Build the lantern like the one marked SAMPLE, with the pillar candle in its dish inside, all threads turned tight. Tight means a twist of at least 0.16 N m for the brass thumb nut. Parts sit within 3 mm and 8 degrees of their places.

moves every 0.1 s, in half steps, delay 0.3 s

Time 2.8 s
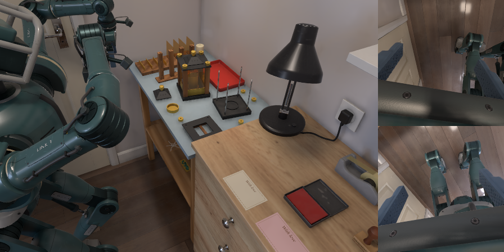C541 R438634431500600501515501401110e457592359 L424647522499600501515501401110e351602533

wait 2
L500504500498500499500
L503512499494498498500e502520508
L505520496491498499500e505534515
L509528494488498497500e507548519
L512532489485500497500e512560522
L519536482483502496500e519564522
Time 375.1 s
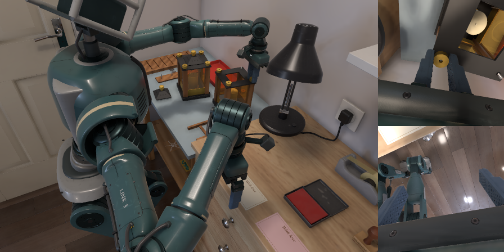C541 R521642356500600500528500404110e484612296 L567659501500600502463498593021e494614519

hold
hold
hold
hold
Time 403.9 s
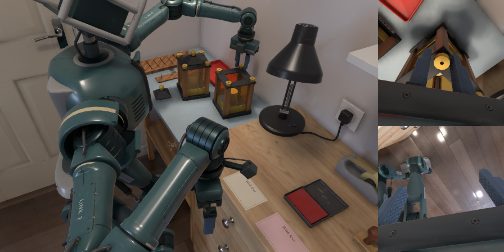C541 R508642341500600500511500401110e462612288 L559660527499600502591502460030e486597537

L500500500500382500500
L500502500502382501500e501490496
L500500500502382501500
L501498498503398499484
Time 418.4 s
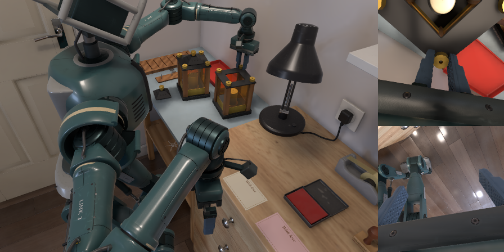C541 R508642341500600500511500401110e462612288 L559660526499600502427498568021e486603539

L498500503503406499509e497492501
L499500502503384499500
L501498498503384499500
L500500500500384500500
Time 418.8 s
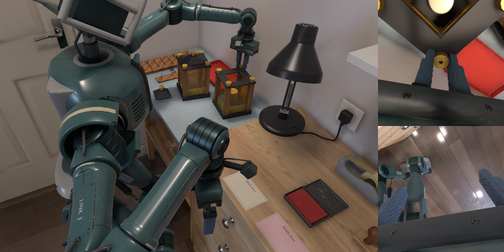C541 R508642341500600500511500401110e462612288 L559660527499600501415498552027e486603539

L500500500500384500500e501494498
L500500500500384500500
L500500500502384501500
L500500500500384500500e501492498
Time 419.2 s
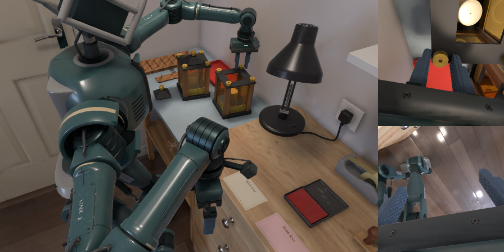C541 R508642341500600500511500401110e462612288 L559660527499600502402499482030e486603539

L500500500500384500500
L500498500500384500500
L500500500502384501500
L500502500502384501500e499490497
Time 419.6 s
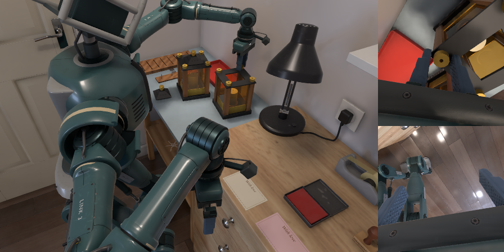C541 R508642341500600500511500401110e462612288 L559660527499600502456501410030e486601538

L501502498500398500484
L501500498500470500500
L499500502500552500500
L499500502500596500500
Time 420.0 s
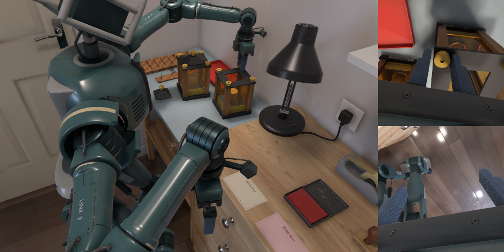C541 R508642341500600500511500401110e462612288 L559660527498600502536502407028e486600538

L499500502500604500500e500498500
L499500502500604500500
L499500502500604500500
L499498502498604499500
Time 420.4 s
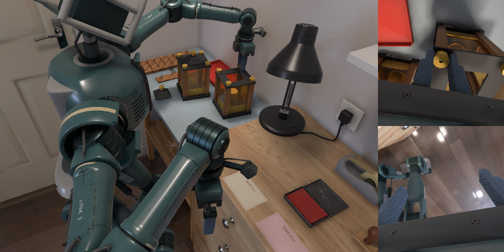C541 R508642341500600500511500401110e462612288 L559660526499600502503502400022e486601538

L499498502497604501500
L499498502499604502500e501498498
L499498502500596500500
L499498502500562500500
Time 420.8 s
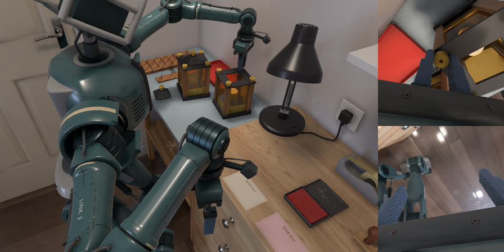C541 R508642341500600500511500401110e462612288 L559660527499600502441501419022e486602539

L497498501500526500500
hold
hold
L498498499499548502500
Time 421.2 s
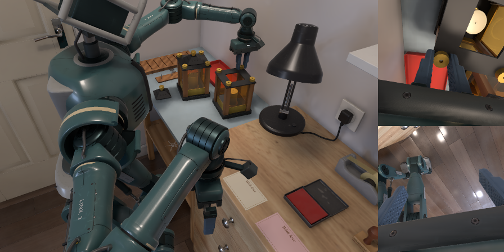C541 R508642341500600500511500401110e462612288 L559660527499600502404500471022e486602539

L498498496499588502500
L498498496500572500500
L498500496500528500490
hold
